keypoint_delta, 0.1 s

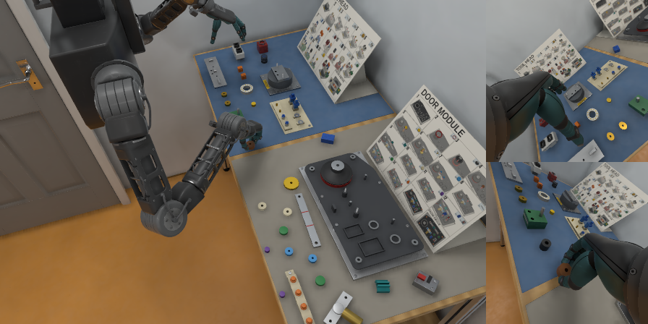R -57 1058 961, 0 100 1, 56 0 83, 25, tips 15 26 124, 24 65 125, 6 66 125, -10 40 61. L -124 843 1307, 0 100 0, -100 0 -8, 96, tips 15 12 123, 21 -106 124, 4 -106 125, -13 -107 122. Base. Camera 1097, -6 77 64, 100 8 0

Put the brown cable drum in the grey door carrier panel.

R537479468508500512492500487t502518495i499491497m500491496r500500498 L500500500 B500500500
